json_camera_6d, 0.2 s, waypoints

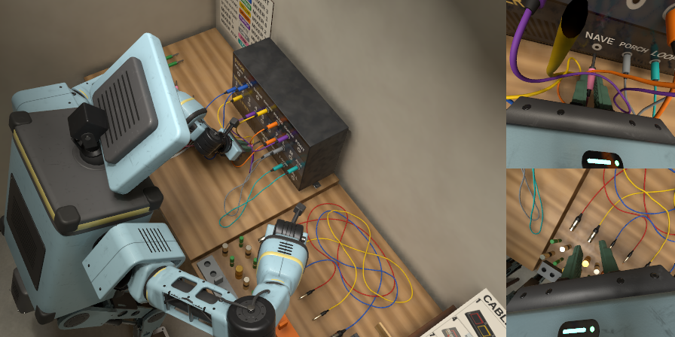R 92 207 1470, 3 19 98, 97 22 -7, 30. L -25 -77 1793, 58 5 81, 54 73 -42, 13. Base. Camera 1519, 5 -54 -84
{"right": {"position": [0.092, 0.207, 1.470], "rotation": [0.232, -0.956, 0.179, 0.972, 0.223, -0.069], "gripper": 0.030}, "left": {"position": [-0.025, -0.077, 1.793], "rotation": [0.612, -0.683, -0.398, 0.537, 0.729, -0.425], "gripper": 0.013}, "base": [0.000, 0.000, 0.000]}

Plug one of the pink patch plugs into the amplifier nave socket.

{"right": {"position": [0.092, 0.207, 1.469], "rotation": [0.232, -0.956, 0.180, 0.972, 0.223, -0.069], "gripper": 0.030}, "left": {"position": [-0.016, -0.080, 1.795], "rotation": [0.609, -0.687, -0.395, 0.544, 0.725, -0.422], "gripper": 0.000}, "base": [0.000, 0.000, 0.000]}
